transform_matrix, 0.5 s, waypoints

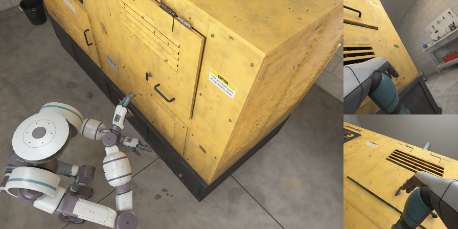R 487 357 986, 41 83 -37, 9 37 93, 119, tips 22 -14 152, 30 130 154, 5 130 155. L 553 296 494, 73 -21 -65, -66 6 -75, 84, tips 22 14 152, 21 -126 154, 8 -54 93. Camera 771 -579 2274, -2 57 -82, 100 9 4
right matrix: -0.909 0.085 0.409 0.487 0.410 0.370 0.834 0.357 -0.080 0.925 -0.371 0.986; gripper: 0.119; thumb: 0.022 -0.014 0.152; index: 0.030 0.130 0.154; middle: 0.005 0.130 0.155
left matrix: -0.198 -0.658 0.727 0.553 -0.975 0.058 -0.214 0.296 0.099 -0.751 -0.653 0.494; gripper: 0.084; thumb: 0.022 0.014 0.152; index: 0.021 -0.126 0.154; middle: 0.008 -0.054 0.093

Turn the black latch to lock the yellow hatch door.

done
